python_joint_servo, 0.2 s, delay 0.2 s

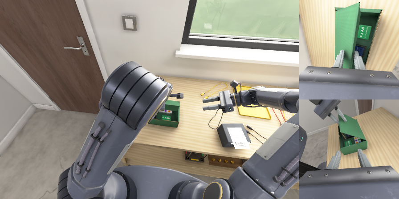R joints 26 41 -2 86 39 75 -121, 493 -237 184, 6 86 -51, 97 -17 -18, 46. L joints -60 54 -42 102 11 26 -71, 495 -2 154, 36 0 -93, -93 3 -36, 26. Torso joints 560. Base. Head 6 52. Camera 47 7 767, 61 7 -79, 11 -99 0
right.servo_j([0.456, 0.721, -0.033, 1.498, 0.677, 1.304, -2.111])
right.gripper.move(0.046)
left.servo_j([-1.048, 0.936, -0.727, 1.775, 0.192, 0.447, -1.232])
left.gripper.move(0.026)
torso.move(0.560)
base.move(0.000, 0.000, 0.000)
head.move(0.106, 0.910)

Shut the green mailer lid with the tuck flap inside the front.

right.servo_j([0.694, 0.646, -0.128, 1.681, 0.838, 1.458, -1.866])
left.servo_j([-1.004, 0.987, -0.648, 1.848, 0.201, 0.348, -1.213])
left.gripper.move(0.031)
head.move(0.104, 0.910)
